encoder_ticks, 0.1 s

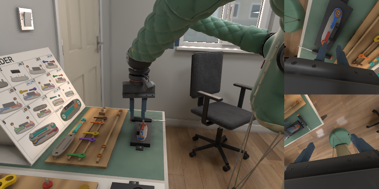R joints 105 22 -79 118 -71 97 -81, 537 84 1114, 0 0 -100, 0 -100 0, 110. L joints -42 121 29 128 99 -63 -8, 594 356 881, 0 0 -100, 88 47 0, 29. Torso joints 564. Base. Camera 359 993 1190, 31 -89 -32, -94 -34 4
3239,2300,1145,3393,1245,3156,1123,110,1574,3430,2380,3499,3174,1331,1958,29,564,0,0,2048

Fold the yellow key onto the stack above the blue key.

3239,2300,1145,3393,1245,3157,1122,110,1582,3429,2362,3440,3201,1330,2154,29,564,0,0,2048
